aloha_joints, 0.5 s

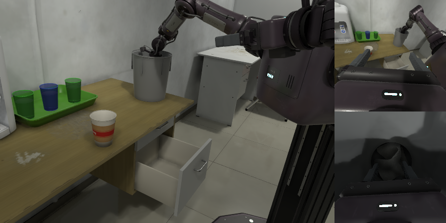R joints 117 31 118 76 48 18 18, 378 -702 830, 18 -15 -97, -67 -74 0, 65. L joints 19 63 26 142 -58 34 -74, 347 101 1173, 25 -94 -25, -95 -28 13, 110. Torso joints 631. Camera 651 603 1231, -27 -88 -40, -96 25 8
[0.332, 1.108, 0.454, 2.474, -1.004, 0.602, -1.291, 1.00, 2.040, 0.550, 2.051, 1.334, 0.846, 0.319, 0.306, 0.59, 0.631]

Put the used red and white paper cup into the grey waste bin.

[0.332, 1.108, 0.455, 2.474, -1.005, 0.602, -1.291, 1.00, 2.205, 0.456, 1.898, 1.399, 0.933, 0.395, 0.316, 0.95, 0.631]
